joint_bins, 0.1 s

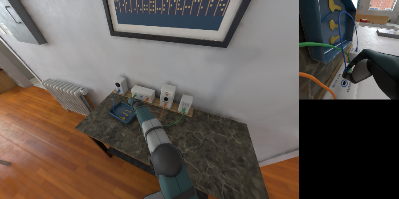R joints -95 63 53 1 -66, 10 848 65, 49 64 -59, -78 62 2, 2, tips 16 34 124, 16 57 125, 7 45 63. Torso joints 474. Base. Head 75 45. Camera -39 252 669, 18 68 -71, 97 -26 0

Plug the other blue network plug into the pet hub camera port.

130 131 123 130 127 0 128 128 128 128 128 128 128 128 128 128 128 128 128 128 128
